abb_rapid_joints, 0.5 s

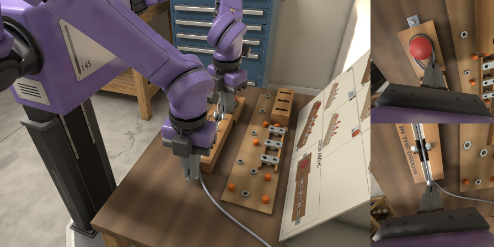R joints 144 14 24 115 -27 -48 144, 443 -151 40, 0 1 -100, 100 4 0, 4. L joints 107 35 68 112 -57 -91 -15, 442 97 39, 3 5 -100, 90 -44 0, 4. Torso joints 706. Base. Camera 623 -520 472, -36 71 -60, 91 42 -5
T_ROB_R: MoveAbsJ [143.8,14.1,24.0,115.5,-26.7,-47.6,144.3], vmax, fine, tool0;
T_ROB_R: g_MoveTo 3.6;
T_ROB_L: MoveAbsJ [106.9,34.7,68.4,112.1,-56.5,-91.1,-14.8], vmax, fine, tool0;
T_ROB_L: g_MoveTo 3.6;
Set_torso [706.0];
Set_base [0.0,0.0,0.0];

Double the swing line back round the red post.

T_ROB_R: MoveAbsJ [143.4,13.5,23.6,115.7,-27.3,-46.7,144.4], vmax, fine, tool0;
T_ROB_R: g_MoveTo 0.0;
T_ROB_L: MoveAbsJ [107.7,32.3,66.7,111.0,-56.9,-91.8,-10.9], vmax, fine, tool0;
T_ROB_L: g_MoveTo 0.0;
